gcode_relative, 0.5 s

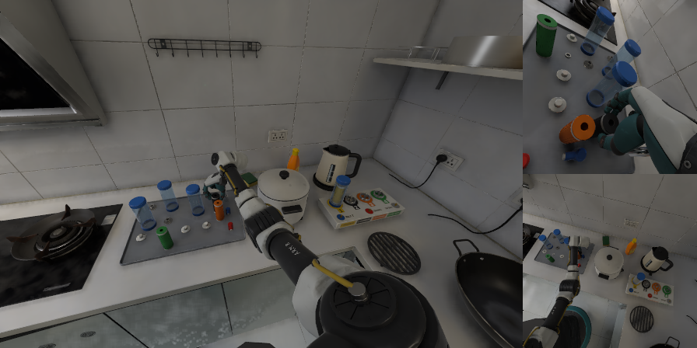R 642 -365 895, 0 0 -100, 83 56 0, 37, tips 15 21 124, 24 73 125, 7 73 125, -10 40 66, -22 39 60. Base. Head -45 34. Camera 73 -67 1465, 56 -59 -58, -71 -71 2

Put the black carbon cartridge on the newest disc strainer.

G91 G1 X0.0 Y0.0 Z0.0 A0.0 B0.0 C0.0 S29.2
M100 (thumb) -0.2 -0.9 0.1
M100 (index) 0.0 -6.0 0.0
M100 (middle) 0.0 -0.7 0.1
